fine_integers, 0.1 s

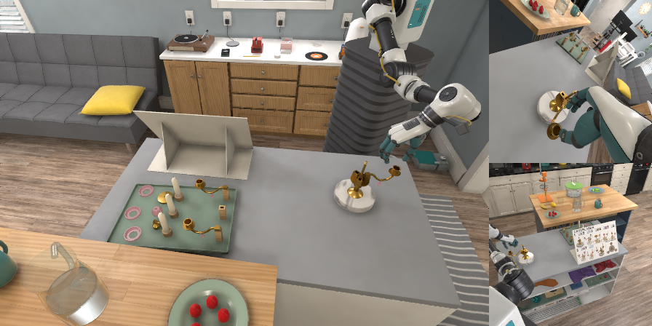R 528 -498 195, 2 3 -100, -44 -90 -4, 42, tips 15 18 124, 23 75 125, 7 75 125, -10 40 66, -21 39 60. Base. Camera 937 -1201 798, -68 29 -68, 42 91 -3
52811,-49764,19469,-30246,7054,-209,4194,1476,1799,12431,2342,7526,12543,686,7461,12537,-957,4018,6572,-2138,3887,5987,0,0,0

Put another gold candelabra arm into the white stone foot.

52550,-50914,20474,-30723,4378,-145,4246,1462,1772,12419,2317,7495,12513,674,7514,12496,-963,4054,6541,-2103,3880,5942,3,3,-1
